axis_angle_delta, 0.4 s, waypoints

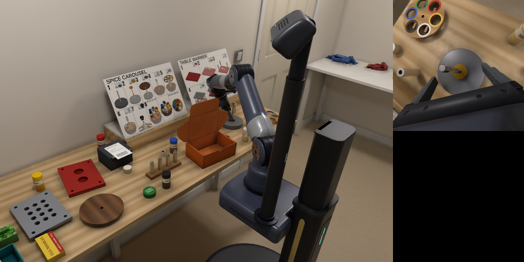R 535 -355 68, -32 -37 -87, -74 68 -1, 109. Base. Camera -453 969 902, 59 -63 -50, -71 -70 5

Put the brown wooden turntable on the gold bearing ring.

position: 4.5 4.7 6.3; rotation: 0.36 -0.90 -0.25 14.8
base: 0.0 0.0 0.0
